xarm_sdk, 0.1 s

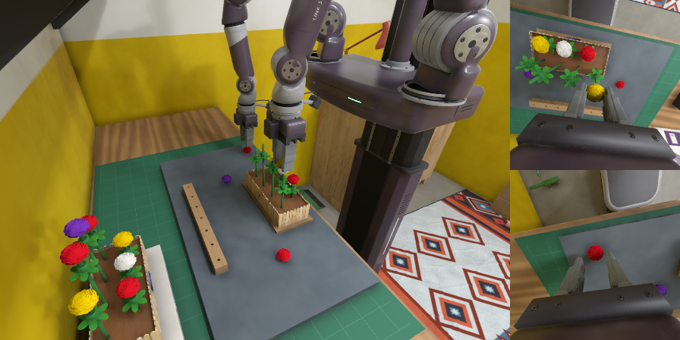R 270 -317 72, 1 0 -100, 2 100 0, 41. L 347 71 218, -1 1 -100, 2 100 0, 32. Base. Camera 643 526 564, -36 -74 -57, -90 44 0
right.set_servo_cartesian([269.7, -317.3, 71.7, -179.9, 0.6, 179.1])
right.set_gripper_position(370)
left.set_servo_cartesian([346.8, 71.5, 217.5, 179.7, -0.6, 179.0])
left.set_gripper_position(290)
base.move(0.0, 0.0, 0.0)

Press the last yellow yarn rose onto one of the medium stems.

right.set_servo_cartesian([269.6, -316.9, 72.1, -179.8, 0.6, 179.1])
left.set_servo_cartesian([346.6, 72.0, 217.1, 179.8, -0.6, 179.0])
left.set_gripper_position(5)
